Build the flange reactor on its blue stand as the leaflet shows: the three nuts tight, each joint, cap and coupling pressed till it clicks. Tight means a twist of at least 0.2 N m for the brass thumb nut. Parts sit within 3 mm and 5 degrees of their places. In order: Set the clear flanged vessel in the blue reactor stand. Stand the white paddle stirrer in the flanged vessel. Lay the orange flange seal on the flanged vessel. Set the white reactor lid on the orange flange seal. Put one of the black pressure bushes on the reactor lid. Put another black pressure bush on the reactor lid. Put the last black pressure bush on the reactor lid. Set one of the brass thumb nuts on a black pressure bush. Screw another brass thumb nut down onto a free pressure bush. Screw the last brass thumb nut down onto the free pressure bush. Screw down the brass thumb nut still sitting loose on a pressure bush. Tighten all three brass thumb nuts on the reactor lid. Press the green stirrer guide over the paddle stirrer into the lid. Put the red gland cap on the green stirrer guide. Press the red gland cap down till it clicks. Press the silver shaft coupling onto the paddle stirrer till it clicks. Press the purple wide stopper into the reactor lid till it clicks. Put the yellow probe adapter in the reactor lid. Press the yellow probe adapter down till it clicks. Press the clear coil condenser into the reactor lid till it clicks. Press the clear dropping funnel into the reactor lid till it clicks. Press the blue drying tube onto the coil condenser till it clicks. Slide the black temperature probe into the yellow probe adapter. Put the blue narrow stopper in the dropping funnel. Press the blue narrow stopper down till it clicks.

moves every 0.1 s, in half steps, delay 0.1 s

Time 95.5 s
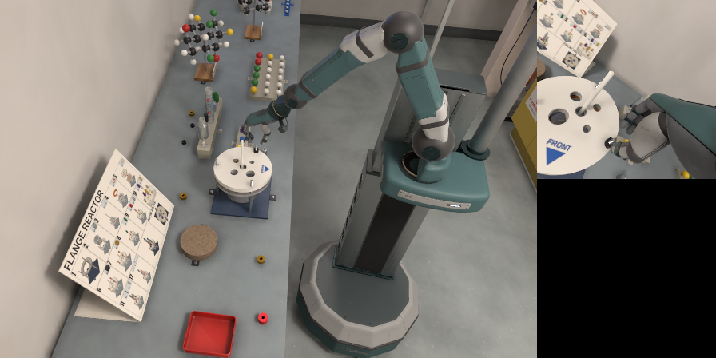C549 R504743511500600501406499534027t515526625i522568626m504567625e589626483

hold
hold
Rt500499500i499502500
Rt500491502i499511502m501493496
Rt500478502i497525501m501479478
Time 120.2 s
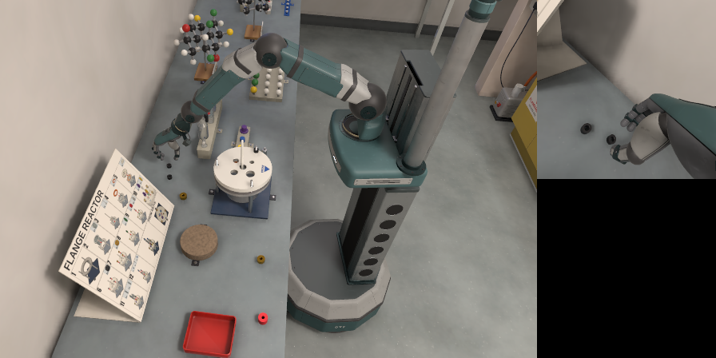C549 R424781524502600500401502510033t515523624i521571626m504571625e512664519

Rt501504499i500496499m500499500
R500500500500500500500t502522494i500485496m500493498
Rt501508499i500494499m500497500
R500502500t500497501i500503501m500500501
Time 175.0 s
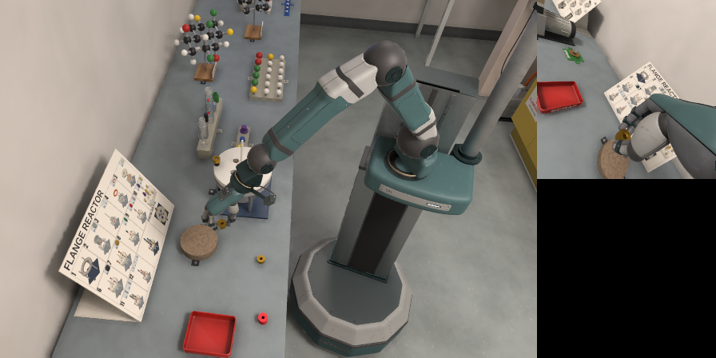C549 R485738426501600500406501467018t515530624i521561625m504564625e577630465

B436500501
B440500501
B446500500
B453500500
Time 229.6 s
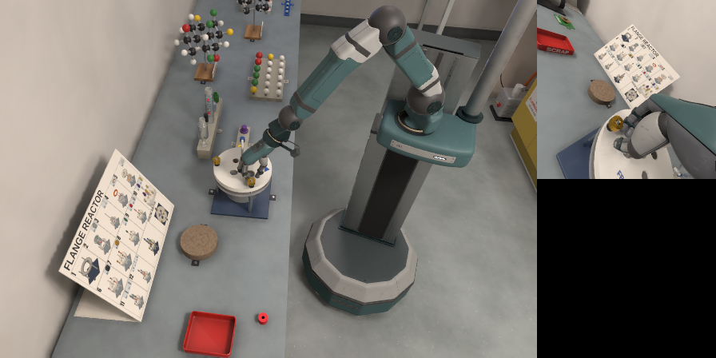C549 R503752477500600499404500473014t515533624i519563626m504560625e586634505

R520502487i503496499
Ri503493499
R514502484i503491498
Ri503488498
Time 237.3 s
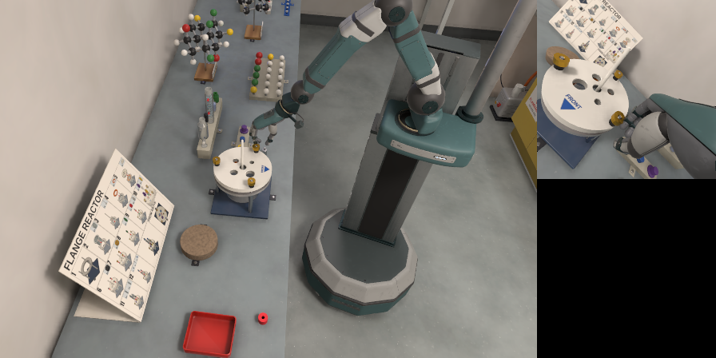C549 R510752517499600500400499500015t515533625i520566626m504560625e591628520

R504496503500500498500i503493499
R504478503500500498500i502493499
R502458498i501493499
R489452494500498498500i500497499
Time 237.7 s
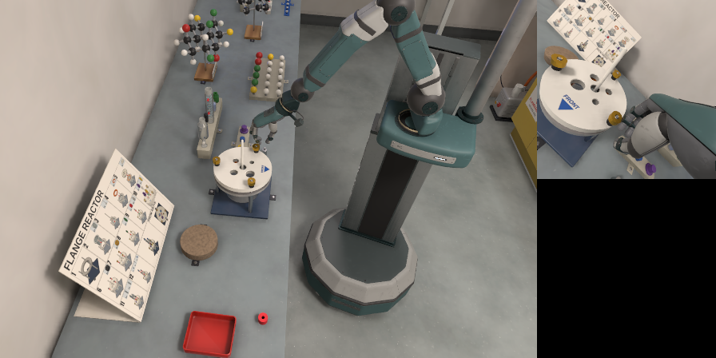C549 R511748517500600500400500501012t515533625i523559625m504560625e595627520

R473462490501498496500i498501500
R444482479499496492500
R420496466500492488500
R403504457500490486500
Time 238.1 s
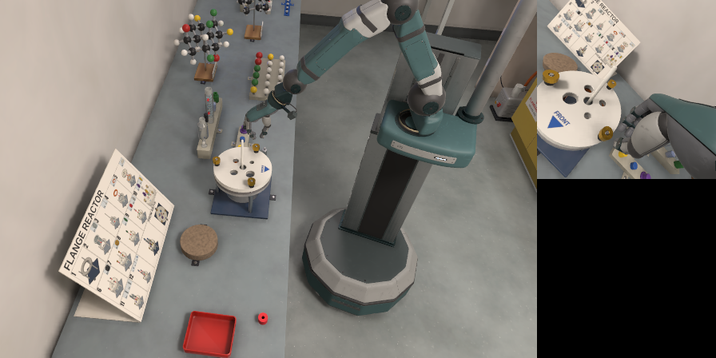C549 R501743514506600500400506498012t515533625i521560625m504560625e591629519

R398506454500492484500
R398506452500492484500
R402506453500492486500
R421504462501494490500
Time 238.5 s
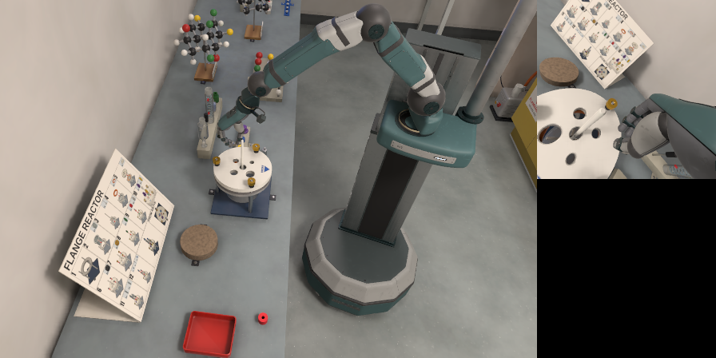C549 R480744504518598502402518492012t515533625i521560625m504560625e575642515

R443502473501496494500
R470498485
hold
hold
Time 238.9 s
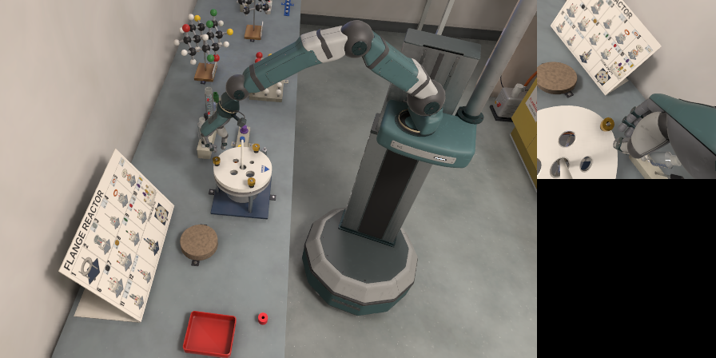C549 R473745501521598502403521490012t515533625i521560625m504560625e569650513

R502500500
hold
hold
R500520500
R498538498500502500500
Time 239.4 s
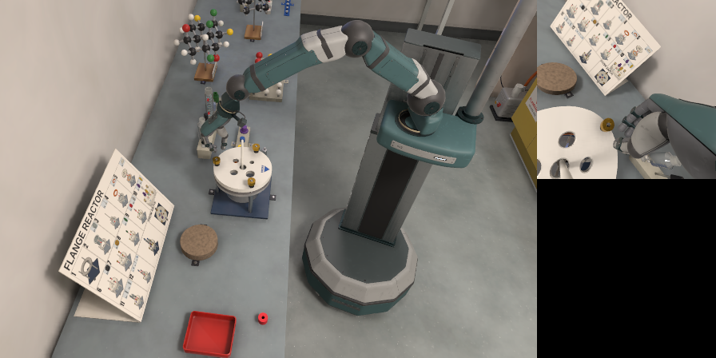C549 R473745501520598502403520490012t515533625i521560625m504560625e569650513

R499540492500500500500
R502524484500498500500
R509510481
R513506480500498498500
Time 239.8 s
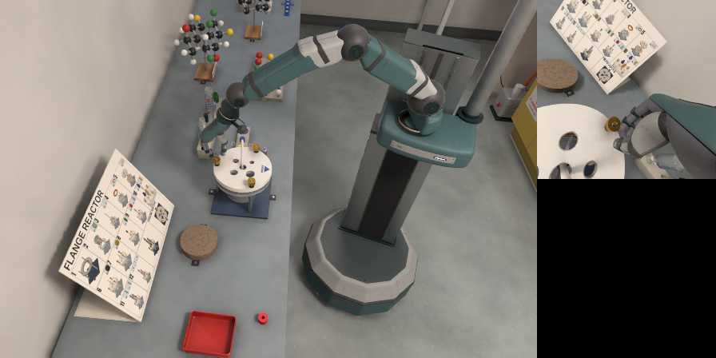C549 R473751500520598502403520490012t515533625i521560625m504560625e568652513

R515506482
R519506483
R523506483
R525506483500496498500i501493499
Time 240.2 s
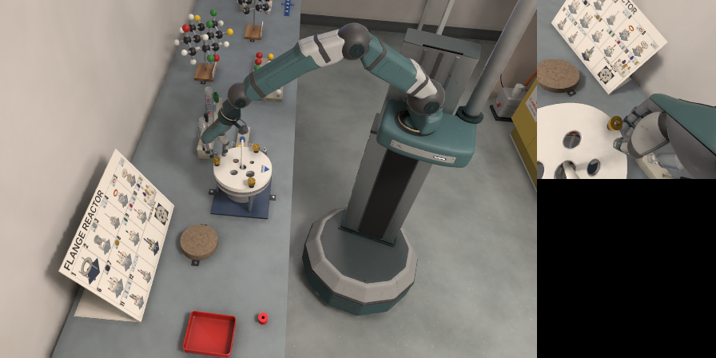C549 R474751499520598501403520490015t515533625i520567627m504560625e569650513

Ri501490498
Ri502487497
R511506483i503485497
Ri503484496
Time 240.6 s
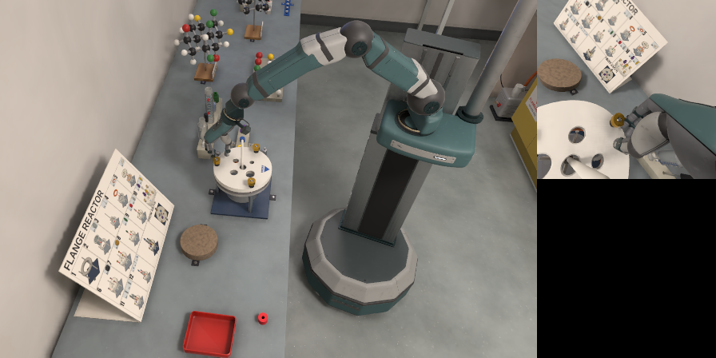C549 R476751499520598502403520490016t515533625i518568627m504560625e569650513

R510504485500498498500t500494500i503490496m500507500
R509504495t500490500i503495496m500510500
R507498505500500498500i504497497
R507480505i503498498
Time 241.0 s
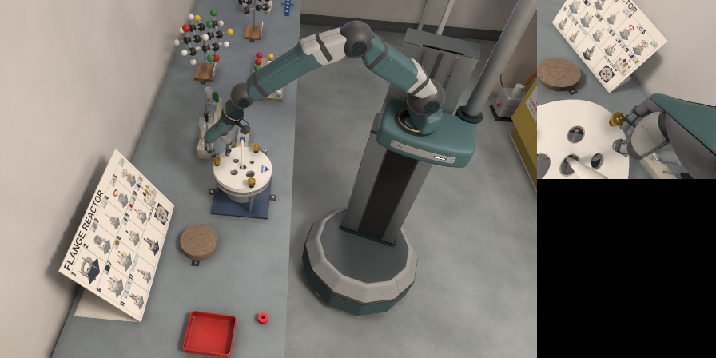C549 R476752500520598502403520491025t515527625i521566624m504568625e569650513

R504462501500500500500i502499499
R502452498i500503501
R500456500i499505502
R500472502i498505502
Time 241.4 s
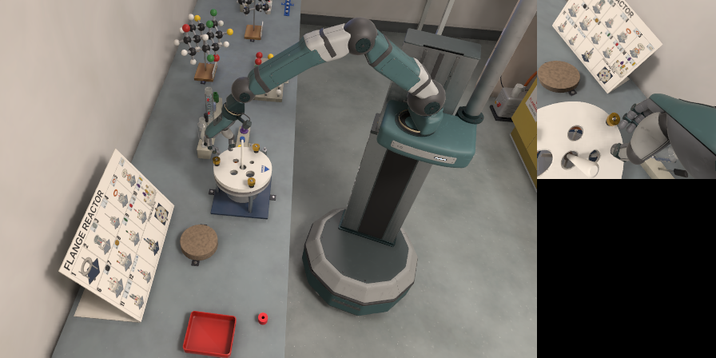C549 R477744501520598502403521491030t515523624i523566624m504570625e572646513

hold
hold
R500500498
Ri500501500
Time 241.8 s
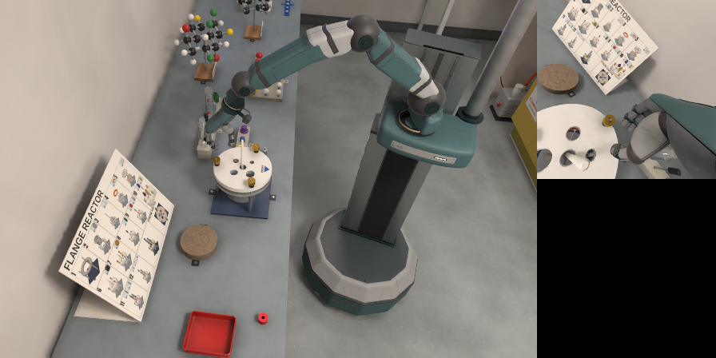C549 R477742501521598502403521491032t515523624i521570625m504570625e573645514

R500500498
R500500498t500499500i500502501m500499500
Rt500492501i499511502m500492496
Rt500479502i497523502m501477477
Rt500470499i495530498m502476462
Rt500473497i495524496m501485461
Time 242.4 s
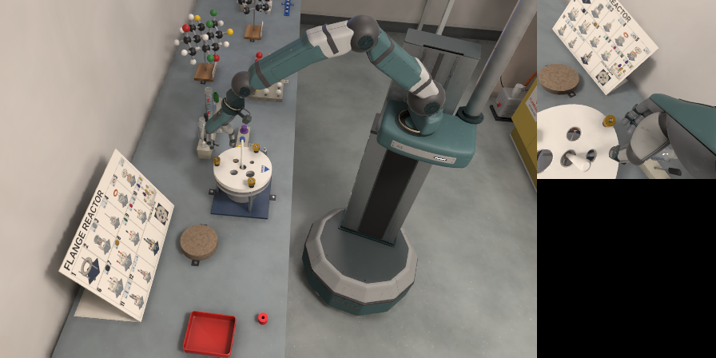C549 R477742501521598502403521491046t515510627i520588628m505553611e573645514

Rm501495476
Rm501498489
Rm501499494
Rm500500495
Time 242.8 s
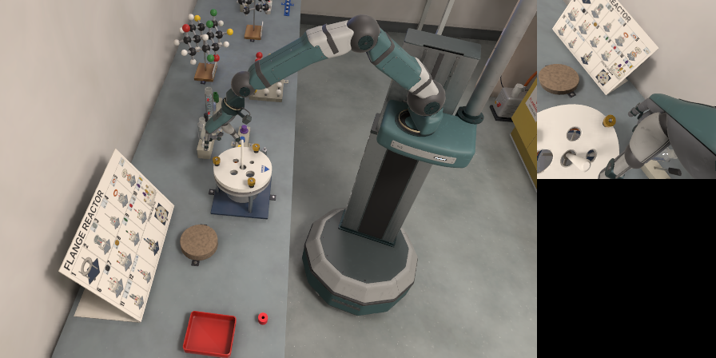C549 R477742501521598502403521491071t515489623i516606624m506543578e573645514

hold
hold
hold
hold
R506502525498508502500t500514502i499486502
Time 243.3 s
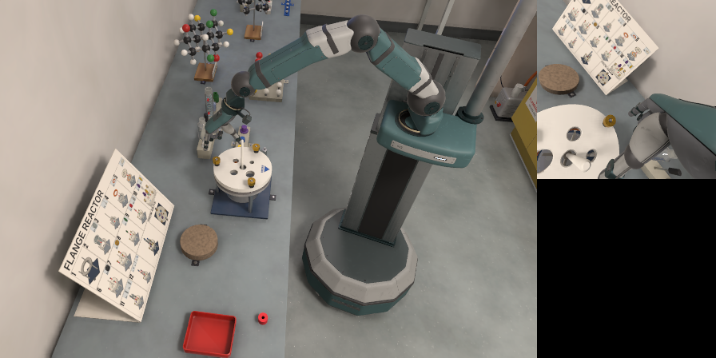C549 R477742501521598502403521491072t515488623i516606624m506544574e573645514

R515506551495518505500t500517502i499483502
R521508578493528509500i500485501
R525510593492532511500t500510500i500489500
R527512601490536511500t500509500i500490500
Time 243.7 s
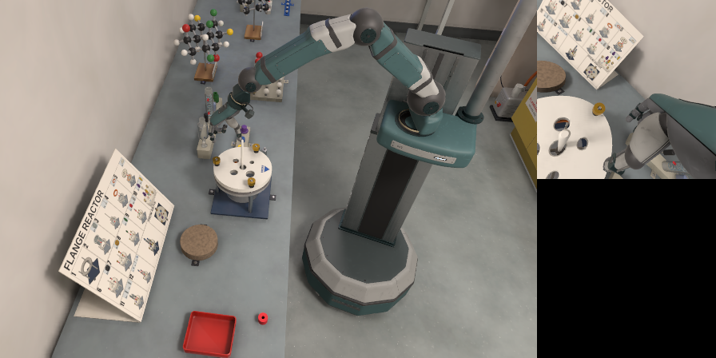C549 R480743514515599494401515508045t515505625i515587626m506544574e576641519

R527512603490536511500t500510500i500489500
R523512605490536511500t500510500i500489500
R519512604492536511500t500509500i500493500
R513514603492536513500t500508500i500494500
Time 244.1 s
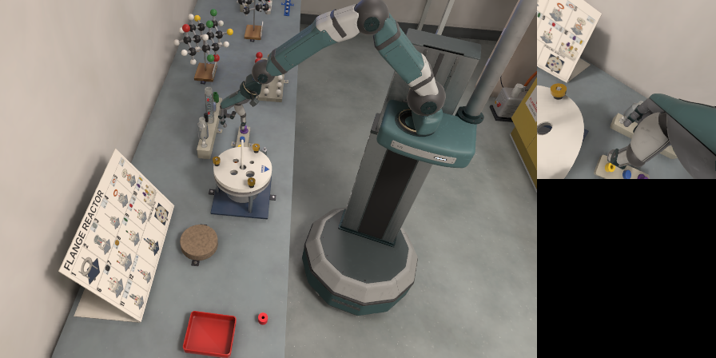C549 R484746535504599485406509533027t515517625i515575626m506543574e580638528

R509514602492536513500t501503499i501492499
R505514604492536513500t502521494i503474493m500500498
R501514603492534515500t501510498i501490498m500500499
R496516605492534515500t502524493i503481493m500500498
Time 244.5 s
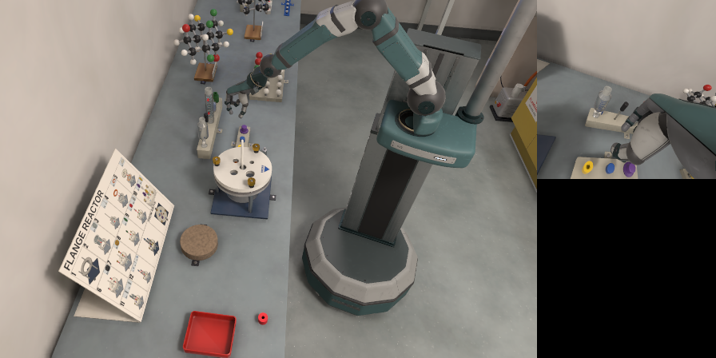C549 R484749555490597479417503555002t516532622i517556622m506543573e580640536

R492518606492534515500t499491503i498514504m500500502
R484520607491534517500
R478524610491534519500m500500502
R470526609491532519500
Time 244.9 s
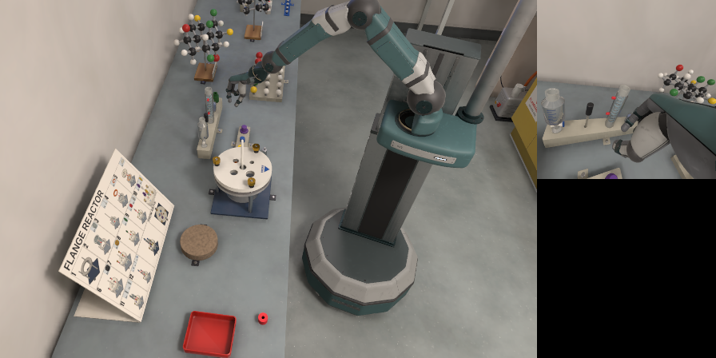C549 R480753576473593477432499574015t515525625i515568626m506543575e577646545

R464528606491532519500t500498500i500502500
R456528603491530521500
R451528600491526521500
R449528596493524521500
